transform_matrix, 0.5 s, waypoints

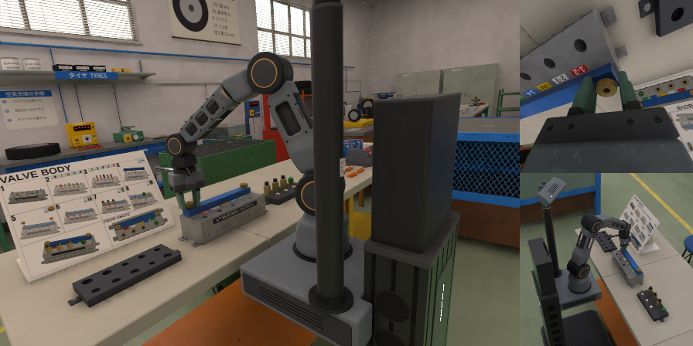R 445 149 963, 1 1 -100, 24 97 1, 37. Base. Camera -321 617 1262, 67 -70 -24, -73 -68 -7
matrix: -0.971 0.238 0.013 0.445 0.238 0.971 0.007 0.149 -0.011 0.010 -1.000 0.963; gripper: 0.037
base: 0.000 0.000 0.000

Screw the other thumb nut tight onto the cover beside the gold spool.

matrix: -0.990 -0.141 0.011 0.445 -0.141 0.990 0.002 0.149 -0.011 0.000 -1.000 0.963; gripper: 0.002
